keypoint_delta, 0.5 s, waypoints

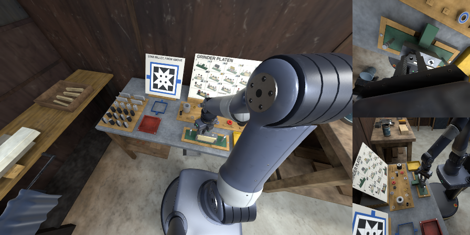R 154 604 340, 0 100 0, 90 0 44, 26. Base. Camera 703, 0 81 59, 100 0 0

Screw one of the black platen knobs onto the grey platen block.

R500500500509501542490501459 B500500500
